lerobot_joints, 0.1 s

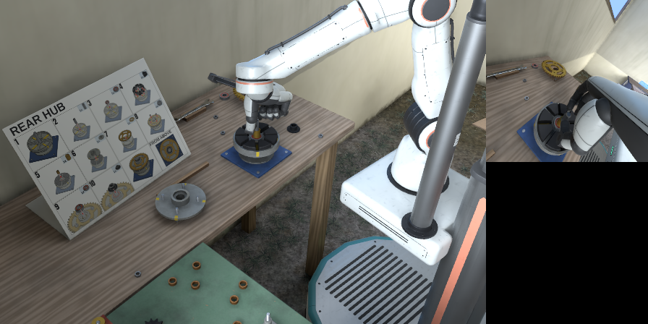R joints -57 8 111 -67 96 108, 428 288 111, 14 2 -99, 44 -89 5, 15, tips 24 41 154, 25 92 157, 9 62 105, -14 57 94, -31 56 84. Torso joints 394. Base. Camera -482 1052 957, 61 -47 -64, -62 -78 -1
{"j1.pos": -57.1, "j2.pos": 8.2, "j3.pos": 111.3, "j4.pos": -66.8, "j5.pos": 95.7, "j6.pos": 107.7, "grip.pos": 11, "thumb_x.pos": 24.3, "thumb_y.pos": 41.0, "thumb_z.pos": 154.3, "index_x.pos": 24.6, "index_y.pos": 92.4, "index_z.pos": 156.6, "middle_x.pos": 8.8, "middle_y.pos": 61.7, "middle_z.pos": 105.2, "ring_x.pos": -14.2, "ring_y.pos": 56.9, "ring_z.pos": 93.7, "little_x.pos": -30.7, "little_y.pos": 55.6, "little_z.pos": 84.3, "t1.pos": 394.0, "forward.pos": 0.0, "left.pos": 0.0, "turn_left.pos": 0.0}

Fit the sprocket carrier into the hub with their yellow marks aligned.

{"j1.pos": -57.1, "j2.pos": 6.4, "j3.pos": 108.8, "j4.pos": -68.4, "j5.pos": 100.4, "j6.pos": 103.0, "grip.pos": 11, "thumb_x.pos": 24.4, "thumb_y.pos": 40.7, "thumb_z.pos": 154.3, "index_x.pos": 24.5, "index_y.pos": 92.1, "index_z.pos": 156.0, "middle_x.pos": 8.6, "middle_y.pos": 62.3, "middle_z.pos": 105.4, "ring_x.pos": -14.3, "ring_y.pos": 57.0, "ring_z.pos": 93.7, "little_x.pos": -30.5, "little_y.pos": 55.5, "little_z.pos": 84.6, "t1.pos": 394.0, "forward.pos": 0.0, "left.pos": 0.0, "turn_left.pos": 0.0}
